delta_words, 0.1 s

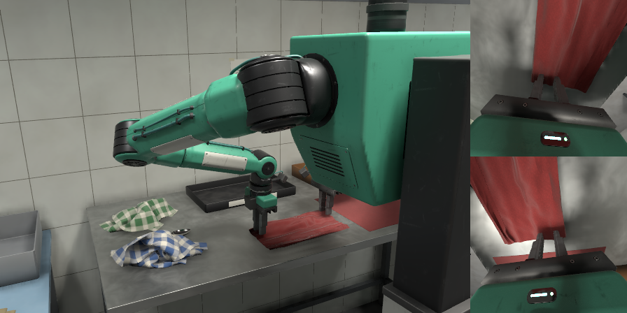R 290 538 1236, -3 100 5, -49 -5 87, 21. L 61 538 1105, -3 100 6, 48 7 -87, 21. Base. Camera 567, -1 27 96, 100 3 0

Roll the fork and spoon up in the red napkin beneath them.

R down 11 tipaway 0 L down 10 tipaway 0
